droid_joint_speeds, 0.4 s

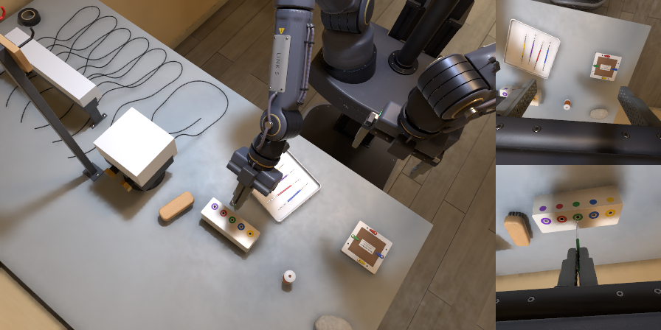R joints -3 39 5 98 -82 26 78, 618 -177 133, 61 -5 -79, 12 99 3, 3. L joints -35 27 -2 79 -16 85 35, 444 41 325, 0 0 -100, 0 100 0, 110. Torso joints 452. Camera 870 -60 955, -38 -16 -91, -52 85 7

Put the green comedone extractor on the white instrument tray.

[0.32, -0.04, 0.45, -0.16, 1.08, 0.63, -1.01, 1.00, 0.00, 0.00, 0.00, 0.01, 0.00, -0.01, 0.00, 0.00, 0.004]
